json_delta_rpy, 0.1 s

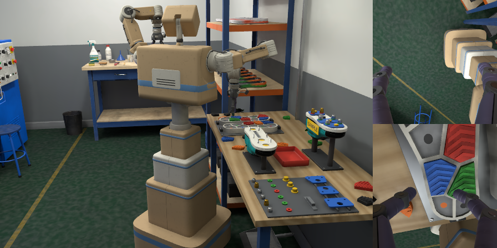R 248 -224 71, 0 0 -100, -93 -36 0, 55, tips 0 -36 146, 0 36 146. L 287 373 384, 0 0 -100, 0 -100 0, 126, tips 0 75 146, 0 -74 147. Base. Camera -1619 -1163 649, 79 54 -30, 56 -83 -2

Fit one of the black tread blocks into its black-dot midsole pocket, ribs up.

{"right": {"position": {"x": 7.2, "y": 26.3, "z": -2.1}, "rotation": {"roll": 0.0, "pitch": 0.2, "yaw": 1.6}}}
